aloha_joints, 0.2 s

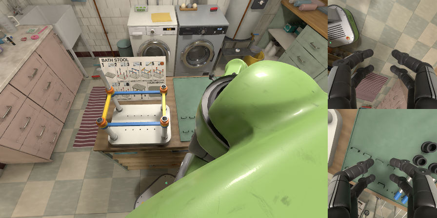R joints 69 -22 88 40 63 -136 87, 274 -555 161, 17 9 -98, -18 -98 -13, 29, tips 19 -23 146, 18 22 146, -18 22 147, -18 -23 147. L joints 78 -25 88 46 52 -138 -130, 162 584 162, 0 0 -100, 26 97 0, 34, tips 18 25 146, 18 -25 146, -18 -25 147, -18 25 147. Torso joints 805. Base. Head -40 57. Camera 84 -45 799, 41 -35 -84, -65 -76 0
[1.360, -0.442, 1.528, 0.800, 0.914, -2.411, -2.274, 0.27, 0.018, 0.025, 0.146, 0.018, -0.025, 0.146, -0.018, -0.025, 0.147, -0.018, 0.025, 0.147, 1.196, -0.379, 1.528, 0.696, 1.096, -2.372, 1.516, 0.23, 0.019, -0.023, 0.146, 0.018, 0.022, 0.146, -0.018, 0.022, 0.147, -0.018, -0.023, 0.147, 0.805, 0.000, 0.000, 0.000, -0.703, 0.995]

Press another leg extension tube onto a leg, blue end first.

[1.360, -0.442, 1.528, 0.800, 0.914, -2.411, -2.274, 0.27, 0.018, 0.025, 0.147, 0.018, -0.025, 0.147, -0.018, -0.025, 0.147, -0.018, 0.025, 0.147, 1.238, -0.389, 1.442, 0.776, 0.893, -2.260, 1.519, 0.24, 0.019, -0.023, 0.147, 0.018, 0.023, 0.147, -0.018, 0.023, 0.147, -0.018, -0.023, 0.147, 0.805, 0.000, 0.000, 0.000, -0.703, 0.995]
